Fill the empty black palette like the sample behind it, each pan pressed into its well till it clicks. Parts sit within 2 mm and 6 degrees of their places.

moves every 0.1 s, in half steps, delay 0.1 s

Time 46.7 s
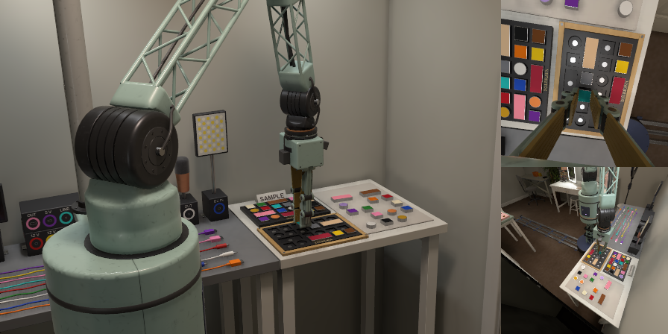C519 R530689690500600500537500407027e510493656

R500518500
R500522500
R500528500
R500528500
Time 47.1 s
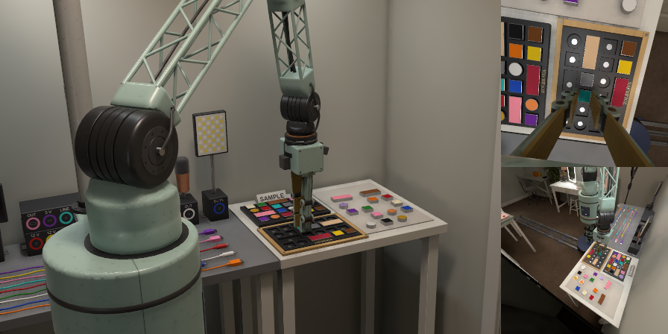C519 R530692690500600500537500407027e511496657

hold
hold
R500514500
R500504500500500500510
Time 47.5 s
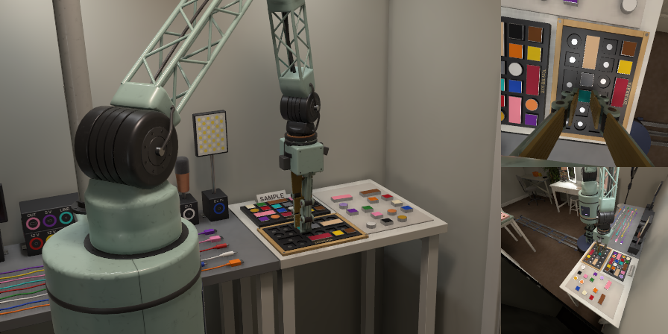C519 R530692690500600500537500407027e511496658

R500500500500500500507
hold
hold
R500498500
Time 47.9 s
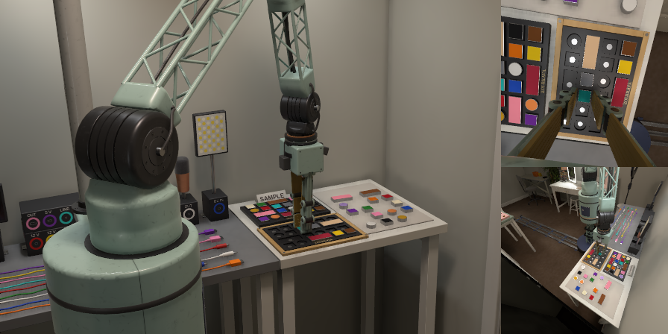C519 R530693690500600500537500407034e511496657

R500486500
R502476501500500500506
R509472508
R522478518
